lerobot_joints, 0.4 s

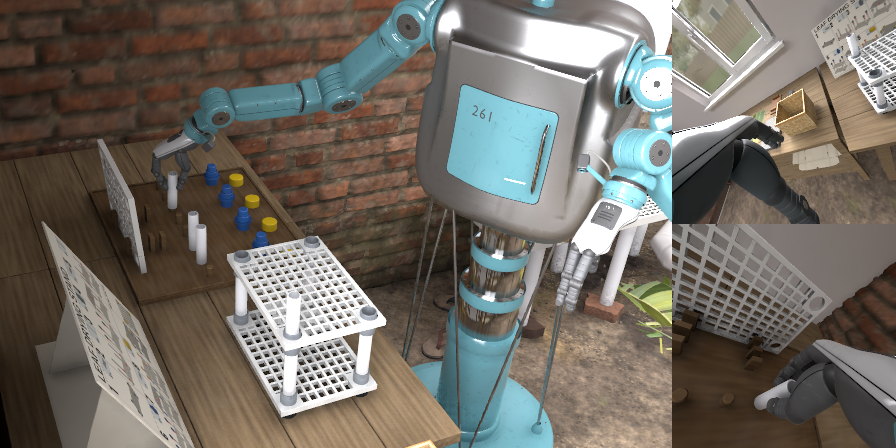R joints -8 39 33 78 21 -57 33, 313 -689 84, 0 1 -100, 50 -87 -1, 15, tips 15 29 124, 21 59 126, 4 58 126. L joints 20 43 -6 144 37 -107 38, 387 272 310, 0 0 -100, -100 0 0, 96, tips 15 12 123, 21 -106 124, 4 -106 125. Torso joints 357. Base. Camera 1481 524 1037, -71 -46 -53, -58 81 7
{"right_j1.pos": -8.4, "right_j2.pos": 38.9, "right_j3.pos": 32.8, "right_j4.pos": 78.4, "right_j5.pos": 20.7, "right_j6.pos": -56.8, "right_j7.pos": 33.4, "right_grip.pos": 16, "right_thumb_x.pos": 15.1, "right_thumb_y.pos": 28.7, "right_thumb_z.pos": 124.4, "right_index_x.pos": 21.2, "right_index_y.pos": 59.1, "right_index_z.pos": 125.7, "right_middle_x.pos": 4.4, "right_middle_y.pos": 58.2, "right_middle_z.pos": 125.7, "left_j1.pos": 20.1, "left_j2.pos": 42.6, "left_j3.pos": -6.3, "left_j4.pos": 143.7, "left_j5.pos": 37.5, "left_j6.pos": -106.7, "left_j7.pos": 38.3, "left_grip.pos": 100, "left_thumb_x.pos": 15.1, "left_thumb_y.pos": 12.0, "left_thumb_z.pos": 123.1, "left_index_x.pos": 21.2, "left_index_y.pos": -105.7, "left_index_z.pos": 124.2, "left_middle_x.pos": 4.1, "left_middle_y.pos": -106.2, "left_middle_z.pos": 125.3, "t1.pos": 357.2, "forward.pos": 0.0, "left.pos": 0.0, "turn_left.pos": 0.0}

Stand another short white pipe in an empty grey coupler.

{"right_j1.pos": -12.6, "right_j2.pos": 39.9, "right_j3.pos": 34.7, "right_j4.pos": 94.2, "right_j5.pos": 23.1, "right_j6.pos": -68.1, "right_j7.pos": 34.4, "right_grip.pos": 0, "right_thumb_x.pos": 15.0, "right_thumb_y.pos": 34.0, "right_thumb_z.pos": 123.3, "right_index_x.pos": 20.4, "right_index_y.pos": 55.0, "right_index_z.pos": 124.2, "right_middle_x.pos": 4.6, "right_middle_y.pos": 56.6, "right_middle_z.pos": 124.9, "left_j1.pos": 20.1, "left_j2.pos": 42.7, "left_j3.pos": -6.2, "left_j4.pos": 143.7, "left_j5.pos": 37.6, "left_j6.pos": -106.7, "left_j7.pos": 38.3, "left_grip.pos": 100, "left_thumb_x.pos": 15.1, "left_thumb_y.pos": 12.0, "left_thumb_z.pos": 123.1, "left_index_x.pos": 21.2, "left_index_y.pos": -105.7, "left_index_z.pos": 124.2, "left_middle_x.pos": 4.1, "left_middle_y.pos": -106.2, "left_middle_z.pos": 125.3, "t1.pos": 356.9, "forward.pos": 0.0, "left.pos": -0.1, "turn_left.pos": 0.0}
